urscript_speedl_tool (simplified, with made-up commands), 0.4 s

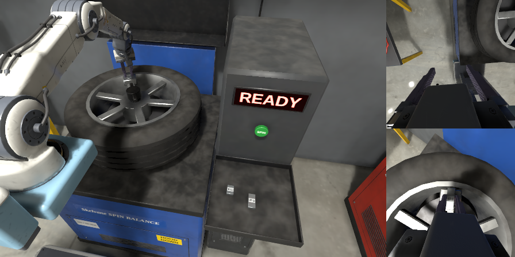R -305 551 951, -12 94 32, 94 0 34, 19. L -722 314 730, 0 100 0, 98 0 -19, 80. Camera 570, 0 69 72, 100 0 0

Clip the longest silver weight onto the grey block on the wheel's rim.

right: speedl(in_tool([-0.015, 0.000, 0.034, 0.00, 0.01, 0.00]), a=5)
right: rq_move(255)
left: speedl(in_tool([0.000, 0.000, 0.000, 0.00, 0.00, 0.00]), a=5)
left: rq_move(0)
